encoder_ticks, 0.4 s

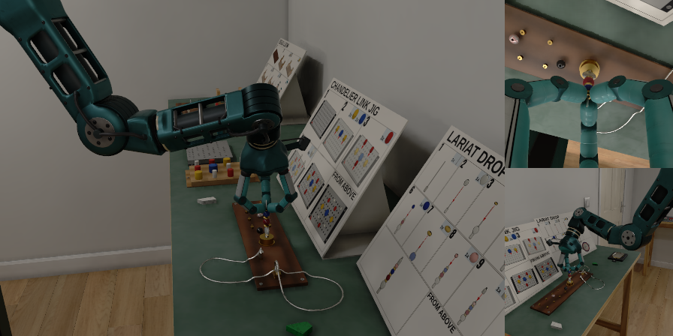R joints 17 22 83 44 -104 94, 506 -41 79, 5 4 -100, -17 -98 -5, 6, tips 0 -11 136, 9 5 137, -10 6 136. Torso joints 792. Camera 344 -913 505, 14 92 -35, 99 -16 -2
2237,2295,2995,2554,868,3117,6,0,-11,136,9,5,137,-10,6,136,792

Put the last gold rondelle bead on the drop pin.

2237,2295,2994,2554,868,3116,6,0,-12,136,10,5,137,-11,6,136,792
